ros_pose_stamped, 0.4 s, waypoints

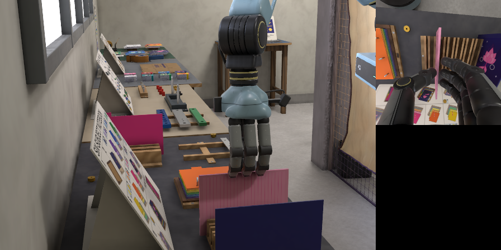R 551 580 166, -2 7 -100, -25 97 7, 7, tips 0 -16 175, 30 14 178, 0 14 178, -30 14 178. Camera 561 1594 526, 11 -96 -26, -99 -10 -2
pose: {position: {x: 0.5514, y: 0.5796, z: 0.1661}, orientation: {x: 0.126, y: -0.991, z: -0.035, w: 0.004}}
gripper: {position: 0.0066}
thumb: {thumb_x: 0.0000, thumb_y: -0.0161, thumb_z: 0.1753}
index: {index_x: 0.0303, index_y: 0.0141, index_z: 0.1780}
middle: {middle_x: 0.0000, middle_y: 0.0138, middle_z: 0.1778}
ring: {ring_x: -0.0303, ring_y: 0.0142, ring_z: 0.1779}

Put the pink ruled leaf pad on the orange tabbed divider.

pose: {position: {x: 0.5517, y: 0.5790, z: 0.1518}, orientation: {x: 0.126, y: -0.991, z: -0.034, w: 0.003}}
gripper: {position: 0.0064}
index: {index_x: 0.0303, index_y: 0.0139, index_z: 0.1779}
middle: {middle_x: 0.0000, middle_y: 0.0141, middle_z: 0.1777}
ring: {ring_x: -0.0303, ring_y: 0.0137, ring_z: 0.1778}
